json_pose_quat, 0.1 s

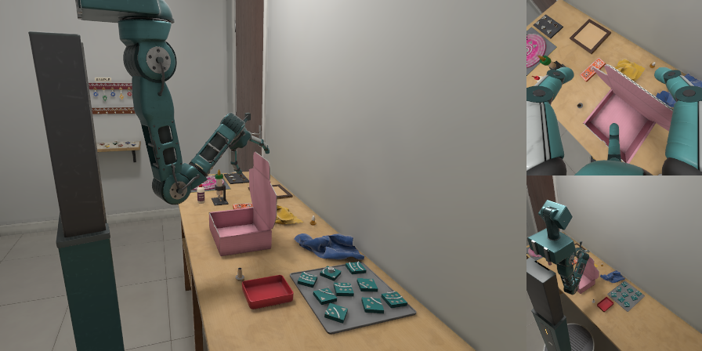R 449 200 1123, 58 37 -72, 9 -91 -40, 131, tips 0 -74 153, 64 37 153, -64 37 153. Base. Camera -86 -920 1420, 45 84 -29, 88 -47 2
{"arm": {"position": [0.449, 0.200, 1.123], "rotation": [0.208, -0.928, 0.021, -0.307], "gripper": 0.131, "thumb": [0.000, -0.074, 0.153], "index": [0.064, 0.037, 0.153], "middle": [-0.064, 0.037, 0.153]}, "base": [0.000, 0.000, 0.000]}

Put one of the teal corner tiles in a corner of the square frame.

{"arm": {"position": [0.447, 0.156, 1.160], "rotation": [0.206, -0.950, 0.042, -0.229], "gripper": 0.117, "thumb": [0.000, -0.068, 0.153], "index": [0.055, 0.032, 0.153], "middle": [-0.055, 0.032, 0.153]}}
